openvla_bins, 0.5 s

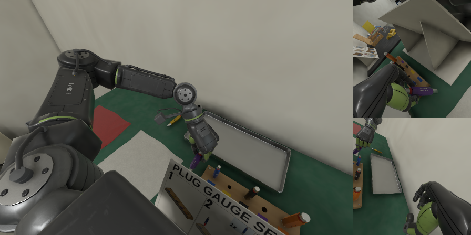R 519 156 229, -4 55 83, -23 -81 53, 17, tips 17 24 106, 17 69 107, 6 43 74, -10 40 66, -22 39 59. L 77 131 502, 2 69 72, -59 -58 57, 8, tips 15 -32 124, 15 -64 125, 7 -45 64, -10 -42 57, -22 -41 52. Base. Camera 580, 0 -69 -73

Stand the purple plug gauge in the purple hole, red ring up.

129 128 128 128 128 128 45 128 128 128 128 128 128 128 128 128 128 128 128 128 128 128 186 162 79 129 178 166 0 128 128 127 128 128 128 128 128 127 128 127 127 128 127 127 128 128 128
